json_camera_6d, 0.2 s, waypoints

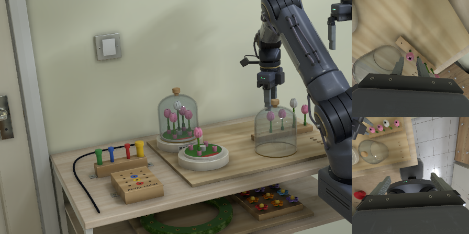R 523 -221 1665, 7 95 30, 97 -14 22, 110. L 315 -39 1851, 7 95 30, 52 -29 80, 34. Base. Camera 673, -7 -95 -30
{"right": {"position": [0.523, -0.221, 1.665], "rotation": [-0.250, -0.277, 0.928, 0.966, -0.142, 0.218], "gripper": 0.110}, "left": {"position": [0.315, -0.039, 1.851], "rotation": [-0.851, -0.100, 0.515, 0.520, -0.289, 0.803], "gripper": 0.034}, "base": [0.000, 0.000, 0.000]}

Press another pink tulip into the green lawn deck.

{"right": {"position": [0.523, -0.221, 1.666], "rotation": [-0.250, -0.277, 0.928, 0.966, -0.141, 0.218], "gripper": 0.110}, "left": {"position": [0.315, -0.021, 1.858], "rotation": [-0.850, -0.098, 0.518, 0.522, -0.289, 0.802], "gripper": 0.034}, "base": [0.000, 0.000, 0.000]}
